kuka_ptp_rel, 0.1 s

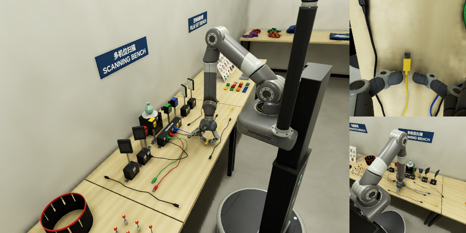R joints 2 50 5 132 -23 -3 16, 409 50 12, 1 9 -100, 98 18 2, 17, tips 0 -21 158, 30 125 157, 0 19 160, -30 125 157. Torso joints 876. Base. Camera -272 1027 956, 60 -60 -52, -74 -67 -8

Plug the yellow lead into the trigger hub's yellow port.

PTP_REL {A1 -0.26, A2 0.51, A3 -0.24, A4 -0.15, A5 0.20, A6 -0.48, A7 0.11}
GRIP(11.7)
SET_thumb({thumb_x 0.0, thumb_y 3.8, thumb_z 0.0})
SET_middle({middle_x 0.0, middle_y -3.9, middle_z 0.1})
